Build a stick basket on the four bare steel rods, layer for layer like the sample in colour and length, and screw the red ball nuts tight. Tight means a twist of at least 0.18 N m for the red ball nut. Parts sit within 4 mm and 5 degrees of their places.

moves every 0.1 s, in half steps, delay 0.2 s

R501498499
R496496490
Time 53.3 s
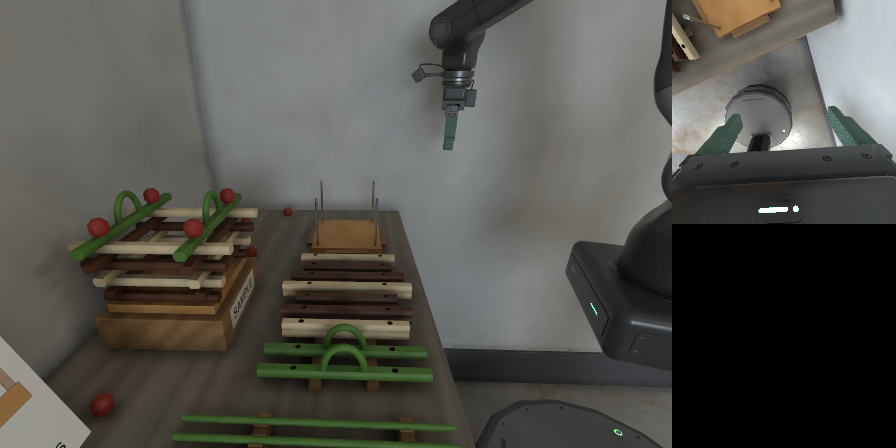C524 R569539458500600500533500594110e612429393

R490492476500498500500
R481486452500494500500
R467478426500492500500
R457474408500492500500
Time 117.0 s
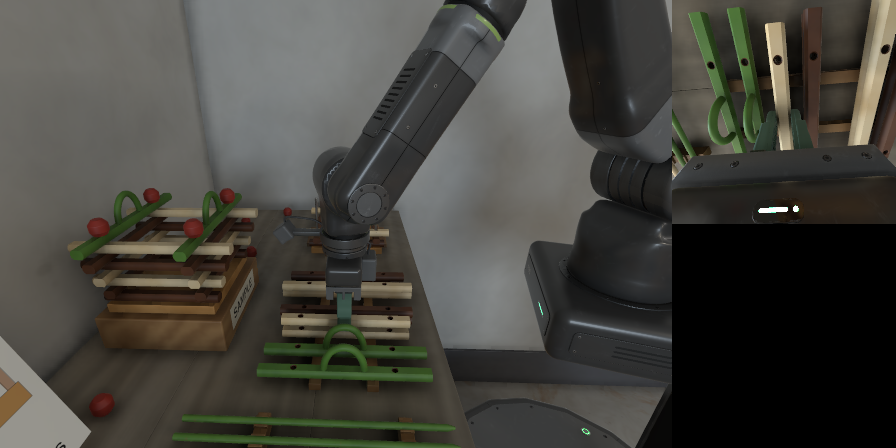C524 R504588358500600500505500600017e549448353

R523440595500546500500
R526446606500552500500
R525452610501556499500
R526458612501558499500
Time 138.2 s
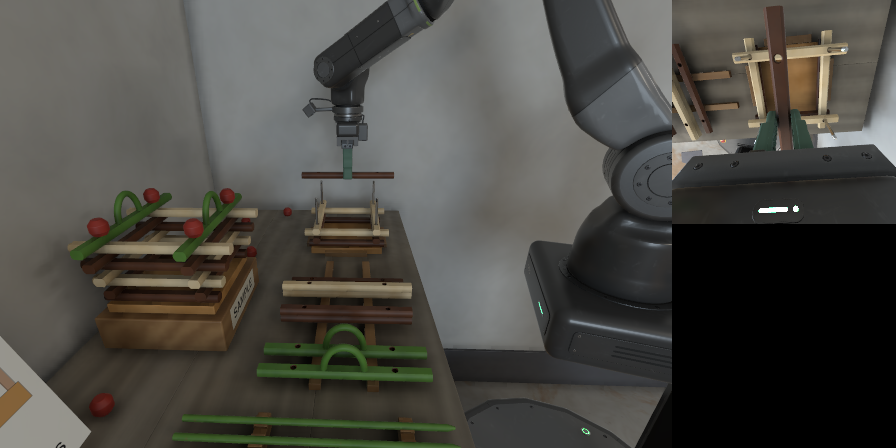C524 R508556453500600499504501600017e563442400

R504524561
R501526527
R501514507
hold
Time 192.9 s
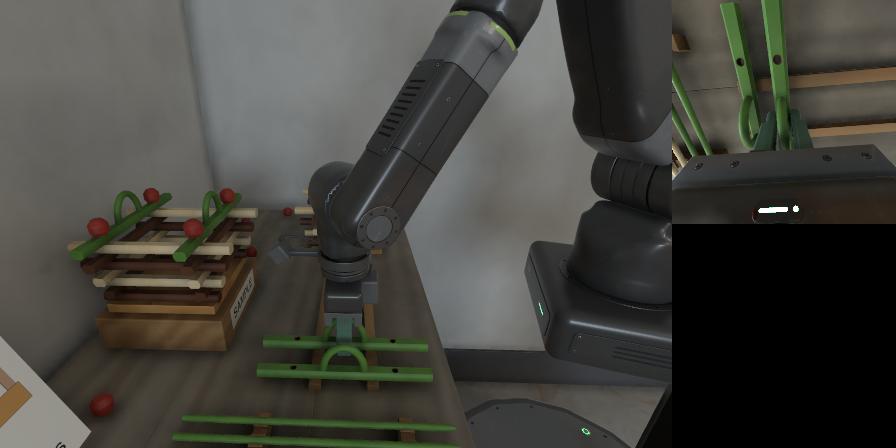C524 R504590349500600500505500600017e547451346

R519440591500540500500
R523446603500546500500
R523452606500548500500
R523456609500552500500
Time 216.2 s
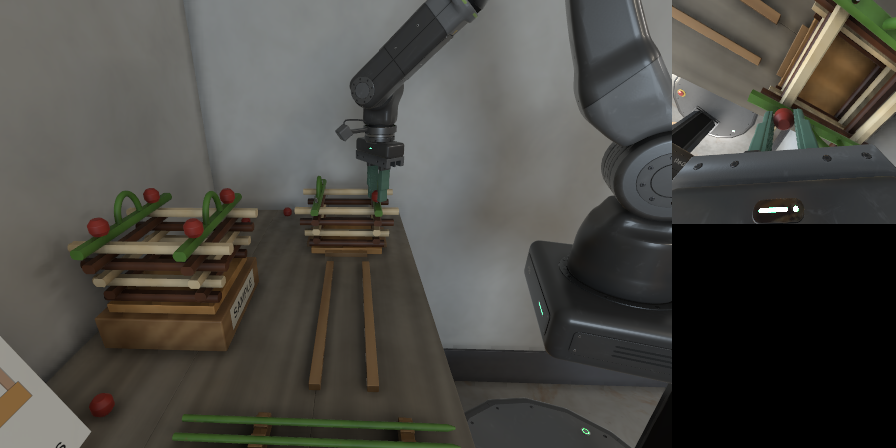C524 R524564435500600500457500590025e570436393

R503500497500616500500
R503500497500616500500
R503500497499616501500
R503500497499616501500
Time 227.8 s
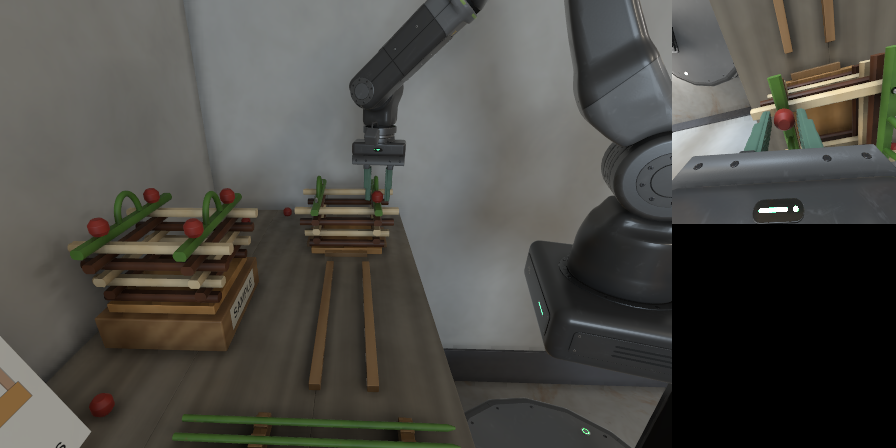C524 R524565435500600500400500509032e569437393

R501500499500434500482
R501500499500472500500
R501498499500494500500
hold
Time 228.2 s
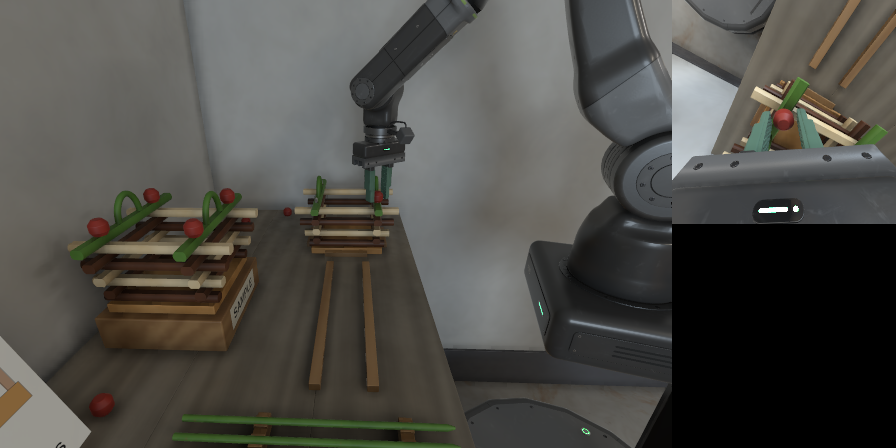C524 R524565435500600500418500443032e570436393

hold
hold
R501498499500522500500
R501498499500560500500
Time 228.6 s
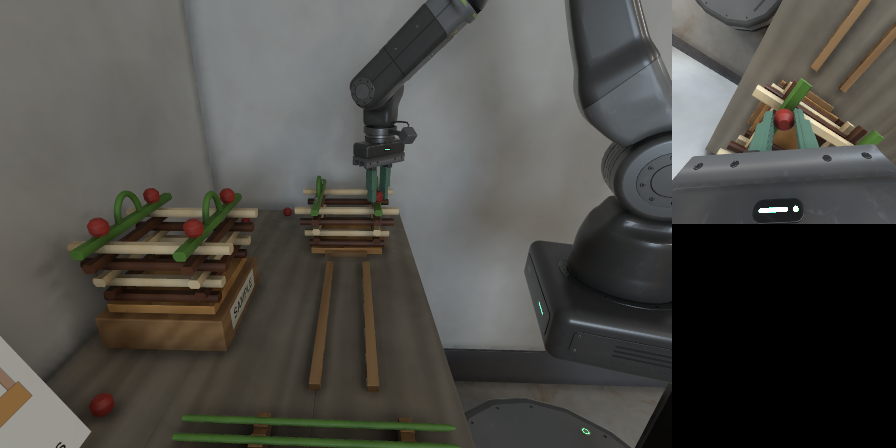C524 R524565435500600500420500441025e570436393

R501498499500592500500
R501498499500608500500
R501498499500614500500
R501498499500614500500
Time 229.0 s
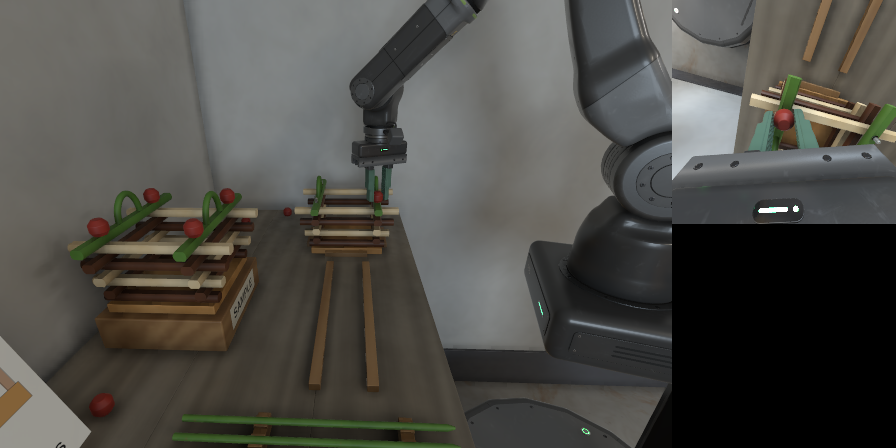C524 R524565435500600500402500478025e569436393

R501498499500614500500
R501498499500616500500
R504498499500616500500
R504498499501616501500
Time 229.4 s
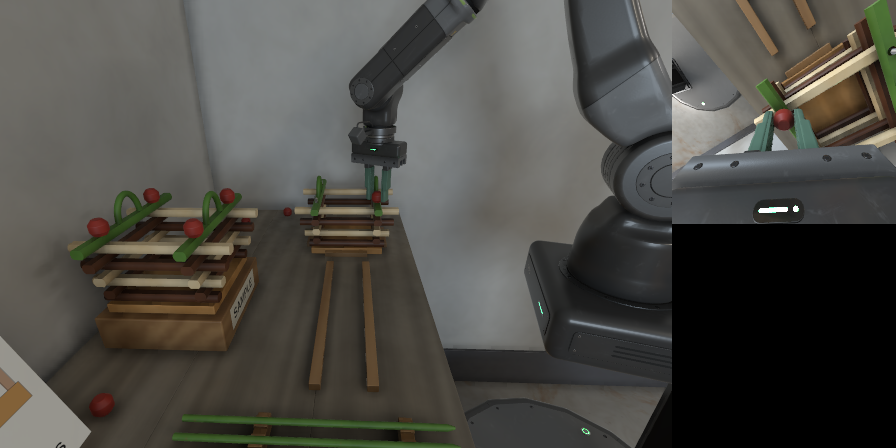C524 R524565435500600500421500561025e569437393

R503500497500616500500
R503500497500616500500
R503500497500616500500
R503500497500616500500
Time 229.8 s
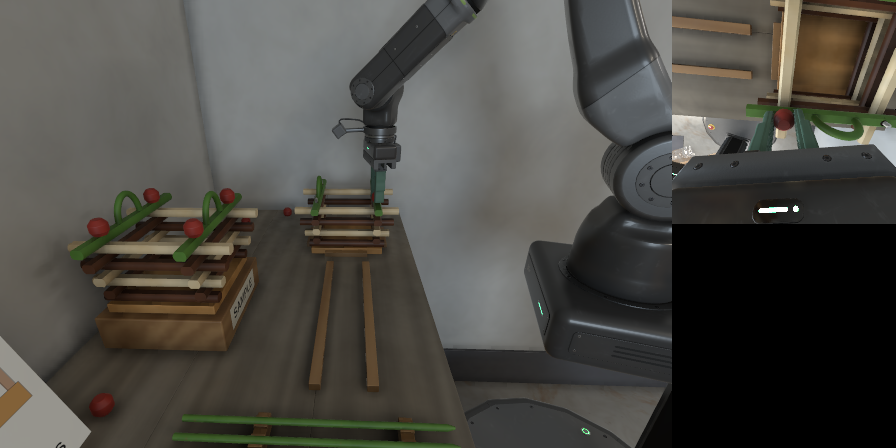C524 R524565435500600500498500600025e569436393

R503500497500614500500
R503500497499614501500
R503500497499616501500
R501500496500616500500
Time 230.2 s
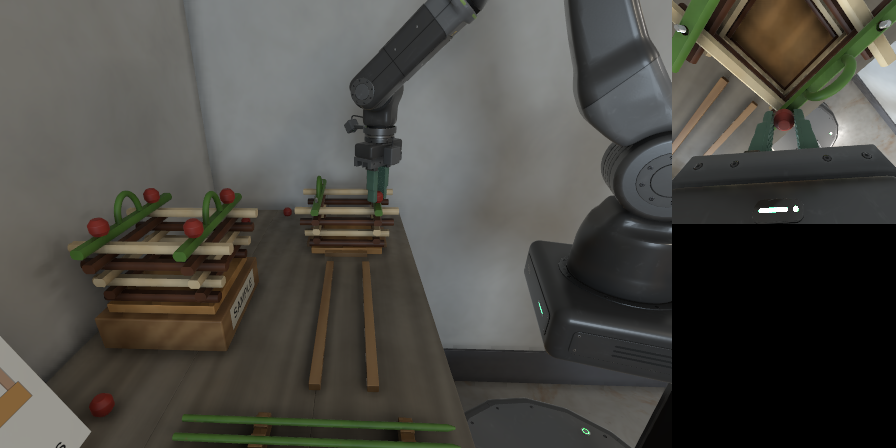C524 R524565435500600500576500565025e569437393

R501500496500616500500
R501500496499616501500
R501500496499616501500
R501500496499616501500
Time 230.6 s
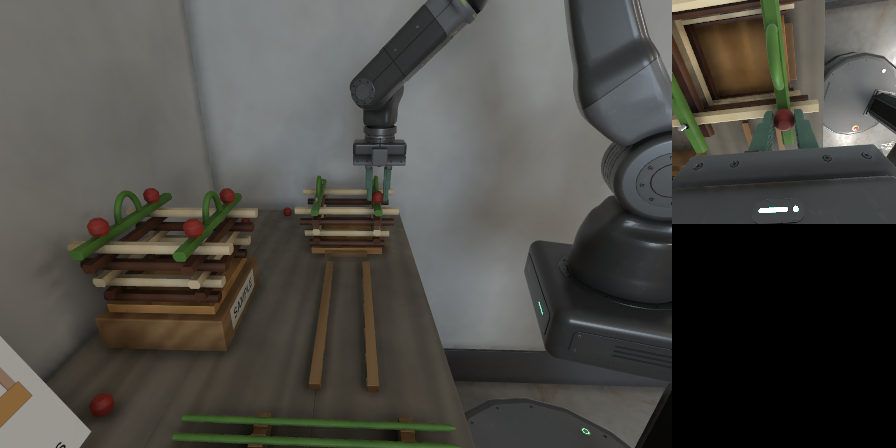C524 R524565435500600501598500481025e569437393

R501500496500616500500
R501500496500616500500
R500500497500606500500
R500500497499592501500
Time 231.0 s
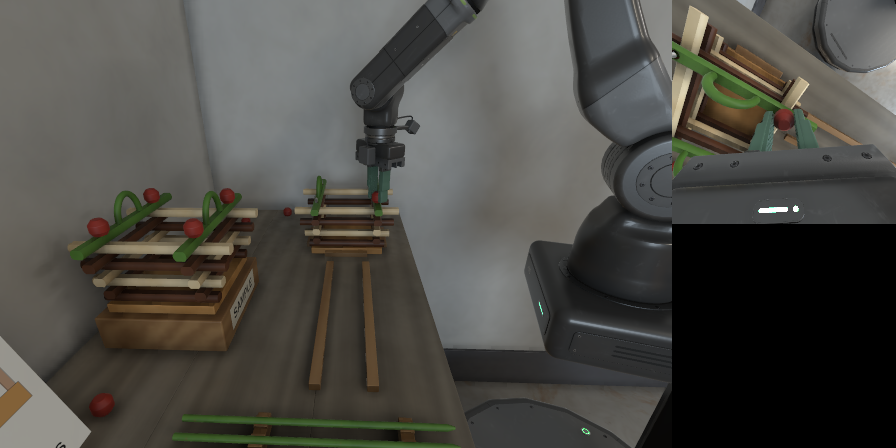C524 R525565435500600500547500412025e569437393

R500500497499566501500
R500500497500530500500
hold
hold
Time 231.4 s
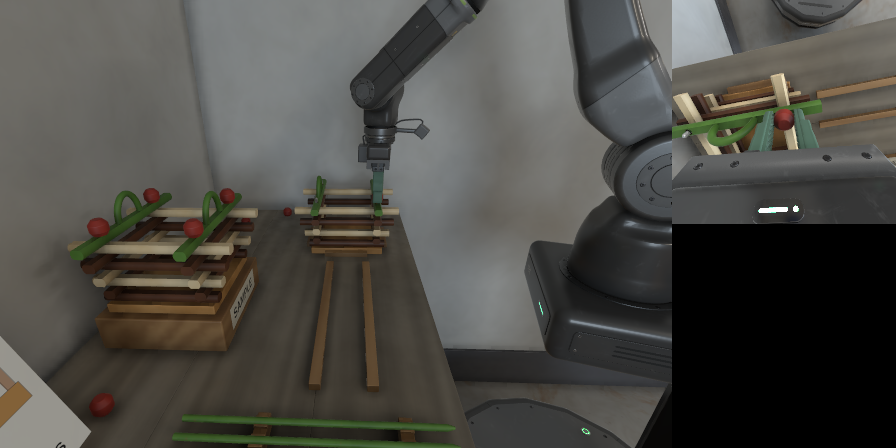C524 R525565435500600500480500402025e569437393

R500500497500500500514
R500500497500500500507
hold
hold
R501498499
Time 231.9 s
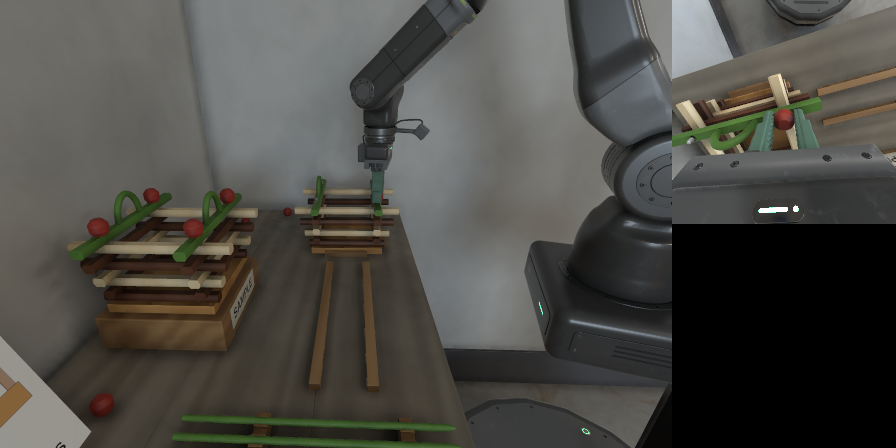C524 R525565435500600500476500403029e569437393

hold
R501498499500492500500
R501498499500458500500
R501498499500422500500
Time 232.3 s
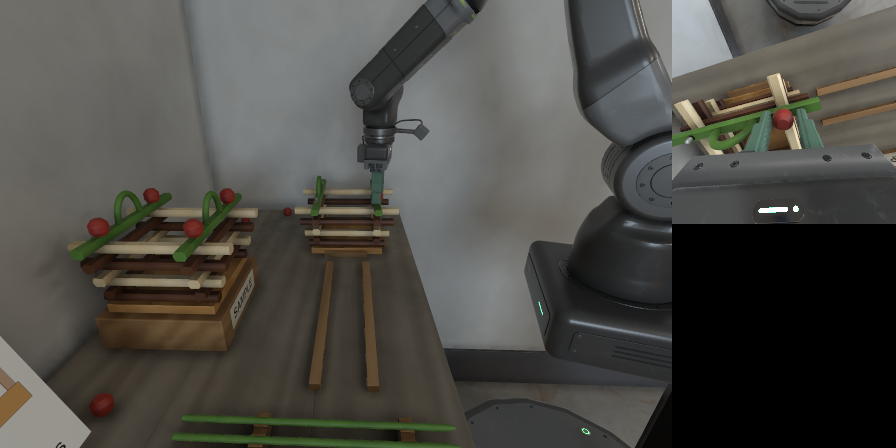C524 R524565435500600500477500403032e569437393

R503498500501400501500
R503500500500390500500
R501500499500386500500
R500498500500384500500
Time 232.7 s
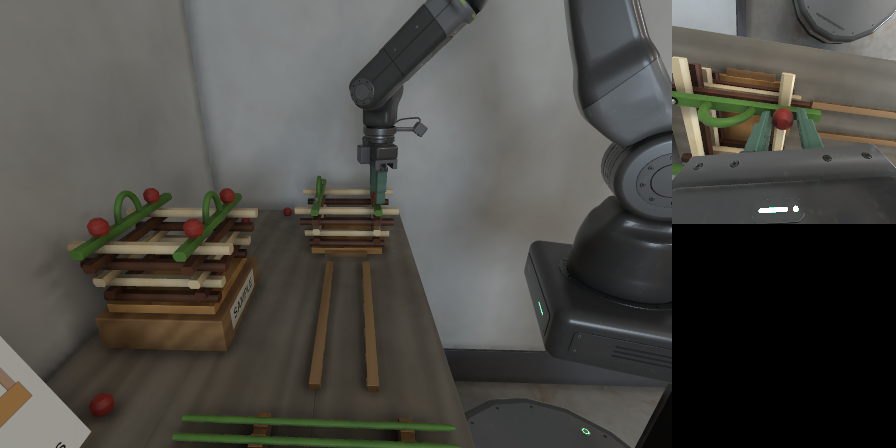C524 R524565435500600500528500404032e569436393

R501498499500384500500
R501498499500384500500
R501498499500384500500
R501498499500384500500
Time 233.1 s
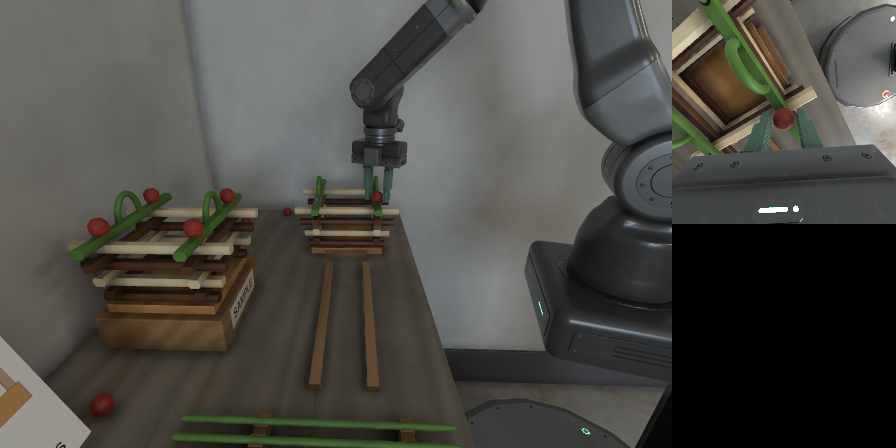C524 R524565435500600500592500461032e569437393

R501500499500384500500
R501500499500386500500
R503500500500386500500
R503498500500384500500
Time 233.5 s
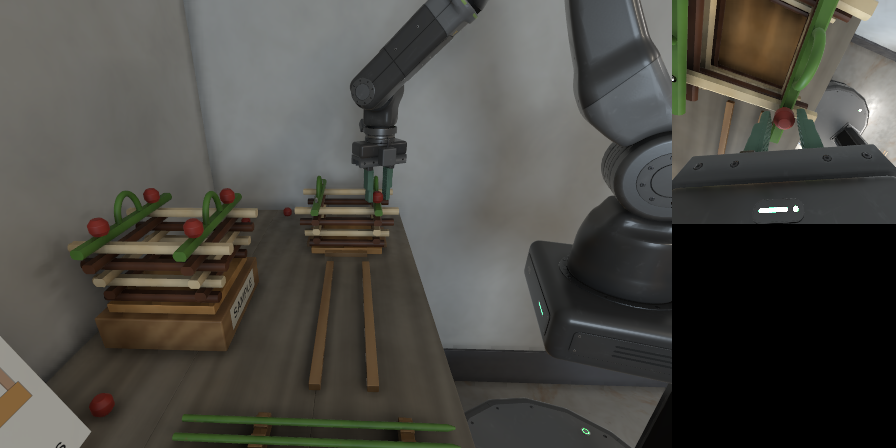C524 R524565435500600500588500548032e569436393

R501498499500384500500
R501498499500384500500
R501498499500384500500
R501498499500384500500
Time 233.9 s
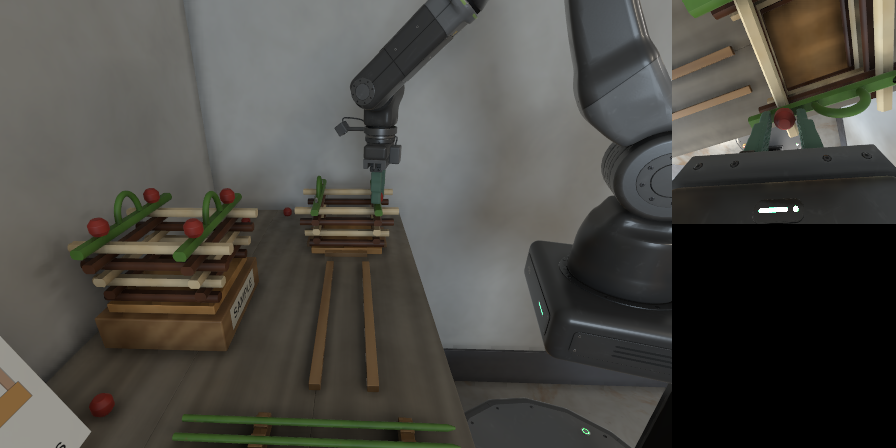C524 R524565435500600500518500598032e569437393

R501500499501386501500
R501500499501386501500
R501498499501384499500
R500498500500384500500
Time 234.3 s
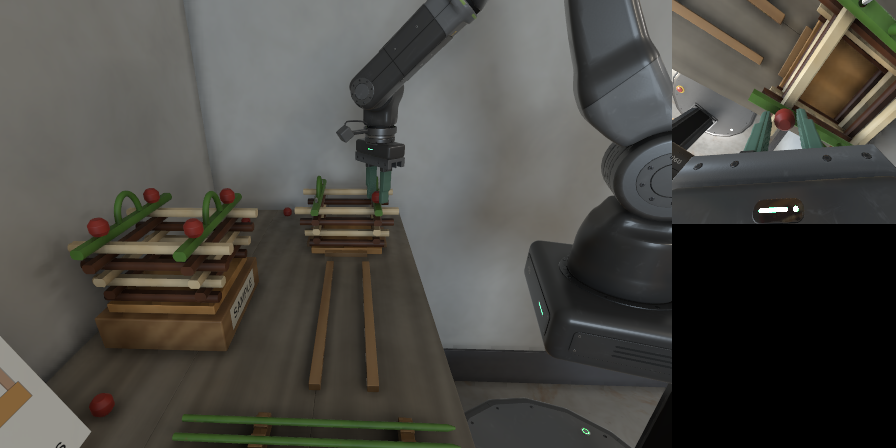C524 R524565435500600500435500576032e569437393

R501498499500384500500
R503498500501388501500
R501498499500400500500
R501500499500418500482
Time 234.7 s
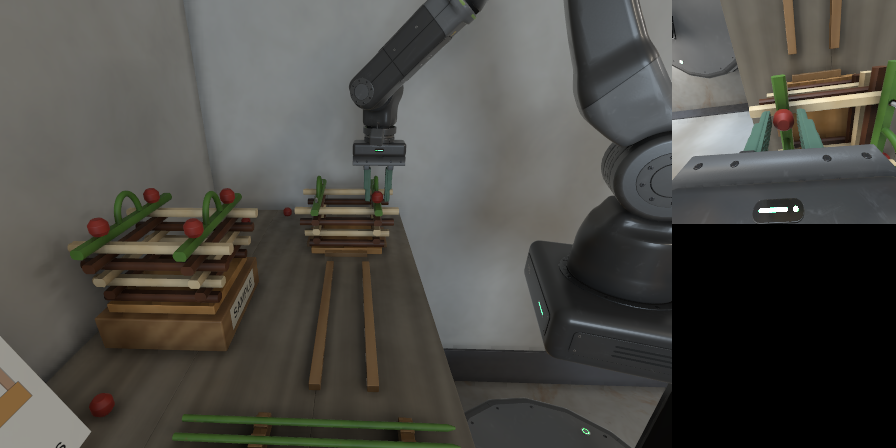C524 R524565435500600500400500497032e569437393

R501500499500452500500
hold
hold
hold
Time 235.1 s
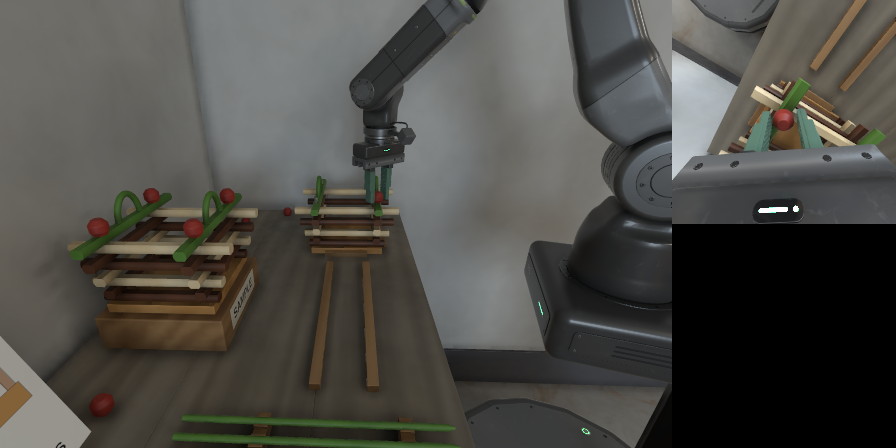C524 R524565435500600500419500441032e569437393

hold
R501498499500506500500
R501498499500540500500
R501498499500578500500
R501498499501600501500
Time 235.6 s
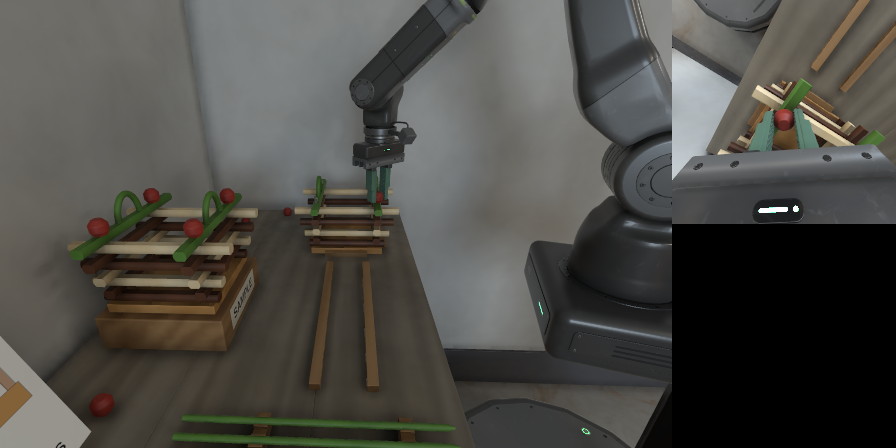C524 R524565435500600500418500442025e569437393

R501498499501610501500
R501498499500616500500
R501498499499616501500
R501498499500616500500
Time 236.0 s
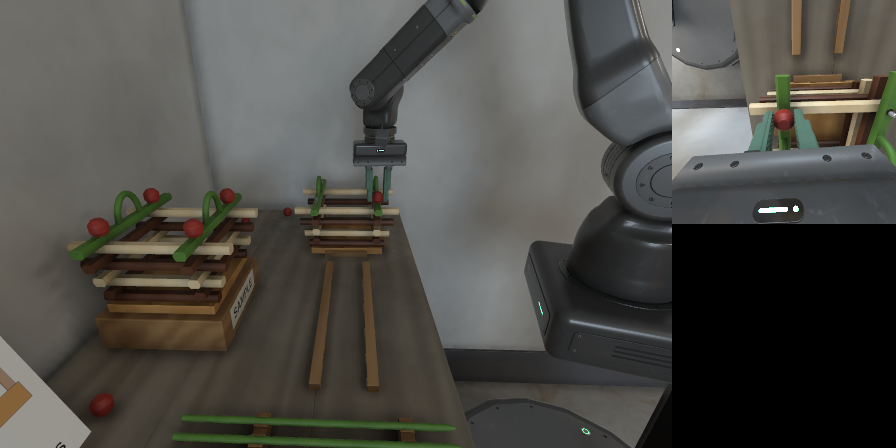C524 R524565435500600500400500510025e569437393

R501498499500616500500
R503498497500616500500
R503498497500616500500
R503498497500614500500
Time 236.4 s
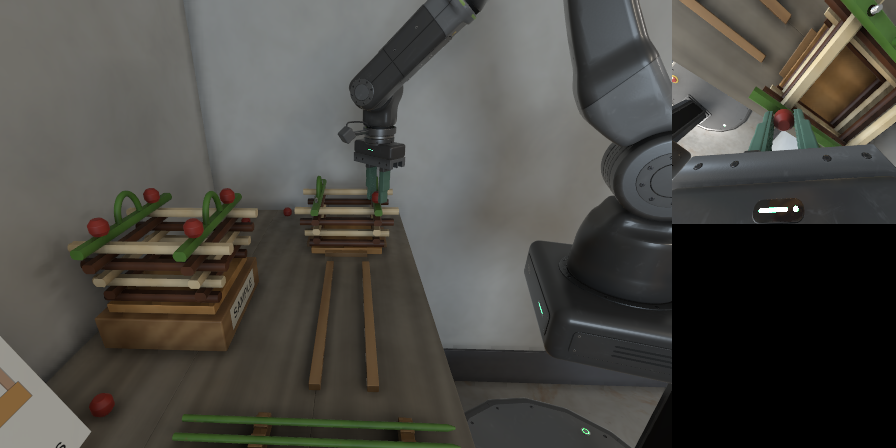C524 R524565435500600500446500584025e569437393

R503498497500614500500
R503498497500616500500
R503498497500616500500
R503498497500616500500
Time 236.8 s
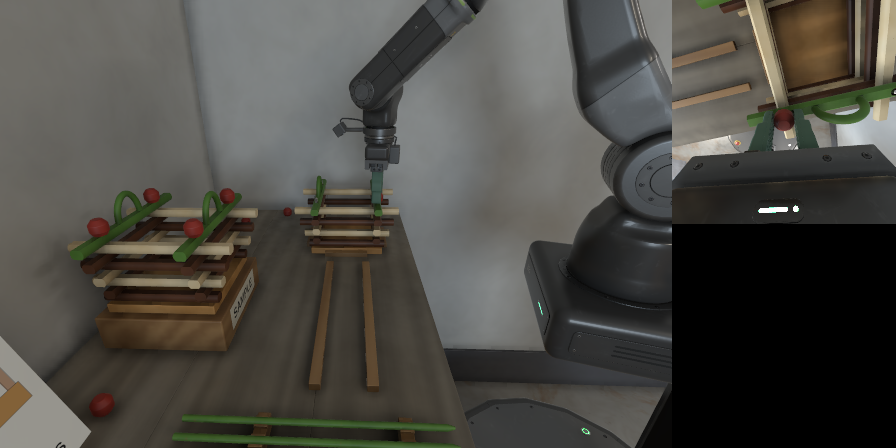C524 R524565435500600500530500595025e569437394

R503498497500616500500
R503498497500616500500
R501500496500616500500
R501500496500616500500
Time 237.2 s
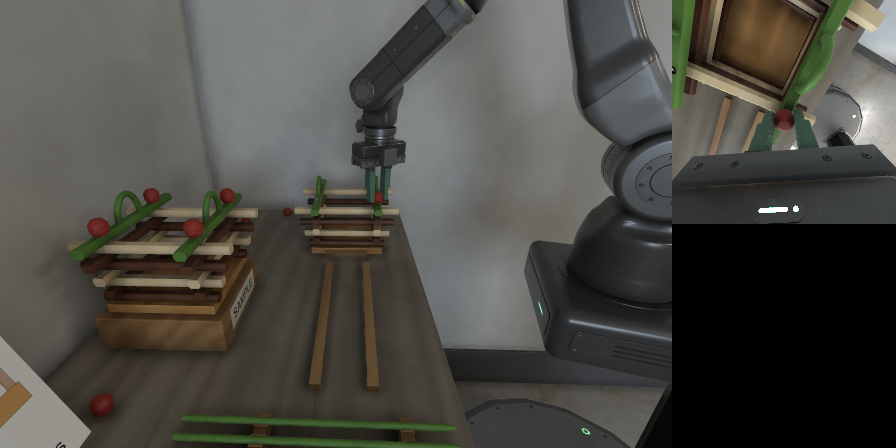C524 R524565435500600500593500536025e569437394

R501500496500616500500
R501500496500616500500
R501500496500614500500
R501500496500614500500
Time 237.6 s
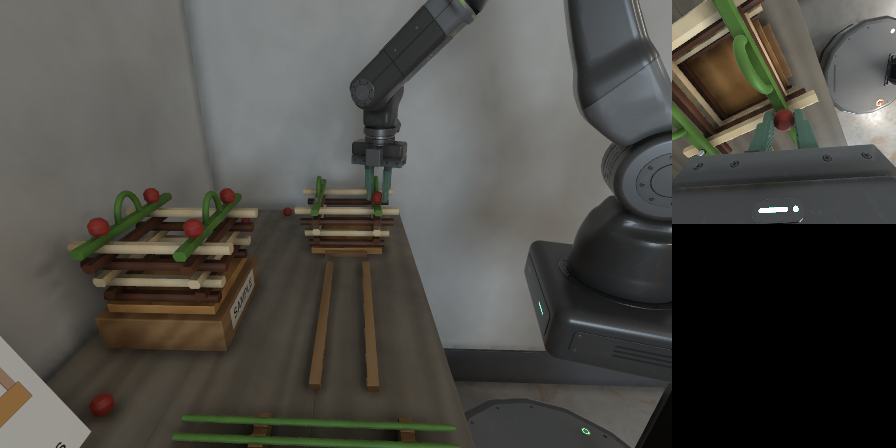C524 R524565435500600500586500450025e569437394

R500500497500614500500
R500500497500602500500
R500500497500582500500
R500500497500548500500
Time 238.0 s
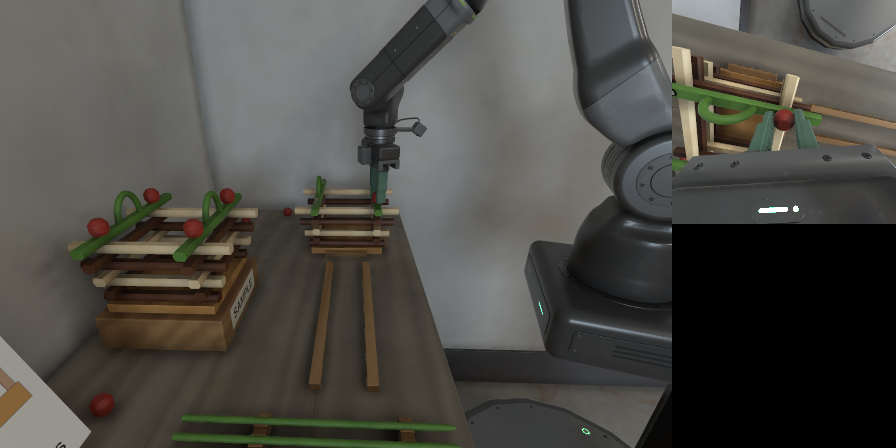C524 R525565435500600500516500401025e569437394

hold
hold
hold
R500498497500500500514
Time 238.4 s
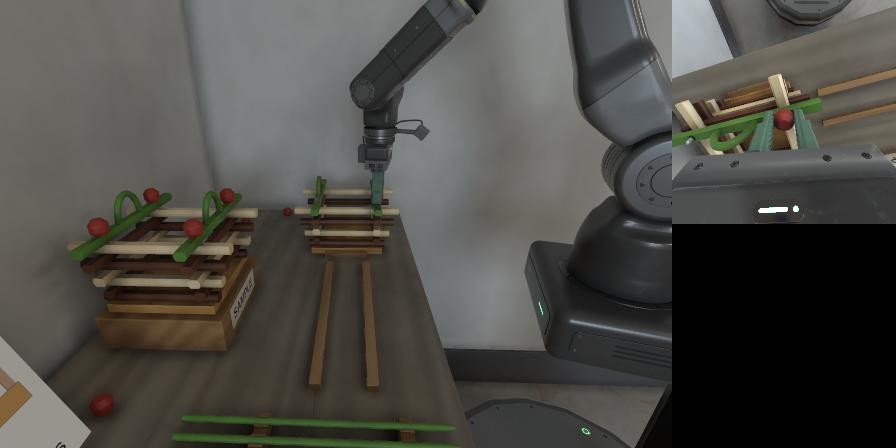C524 R525565435500600500477500403025e569437394

R500498497500500500507
hold
hold
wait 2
R501500499501476501500
